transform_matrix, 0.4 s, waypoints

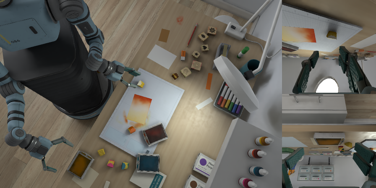R 569 -32 67, 54 54 -64, -71 71 0, 120. L 303 390 98, 33 69 -64, -90 43 0, 55. Camera 664 313 1087, -27 8 -96, 29 96 0
right matrix: -0.456 -0.707 0.541 0.569 -0.454 0.707 0.542 -0.032 -0.766 0.001 -0.643 0.067; gripper: 0.120
left matrix: -0.276 -0.902 0.333 0.303 -0.581 0.432 0.690 0.390 -0.766 -0.003 -0.643 0.098; gripper: 0.055

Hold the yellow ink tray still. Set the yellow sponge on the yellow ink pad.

right matrix: -0.455 -0.704 0.545 0.607 -0.453 0.710 0.539 0.010 -0.767 -0.002 -0.642 0.020
left matrix: -0.257 -0.920 0.297 0.308 -0.591 0.393 0.705 0.421 -0.765 0.005 -0.644 0.040
